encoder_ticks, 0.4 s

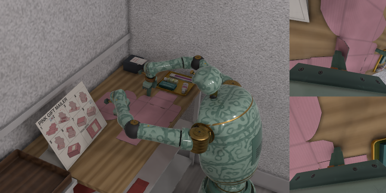R joints 116 36 -102 76 121 -98 69, 666 -254 813, 10 -5 -99, 0 -100 5, 0. L joints 112 23 -92 72 129 -81 68, 665 53 848, 9 -41 -91, -5 -91 41, 0. Torso joints 146. Base. Camera -325 1626 2276, 39 -72 -57, -88 -48 1
3363,2455,891,2909,3427,938,2838,0,3322,2308,996,2862,3513,1132,2816,0,146,0,0,2048

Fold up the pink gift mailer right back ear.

3357,2449,894,2905,3424,947,2838,0,3332,2160,932,2765,3470,1091,2904,0,146,0,0,2048
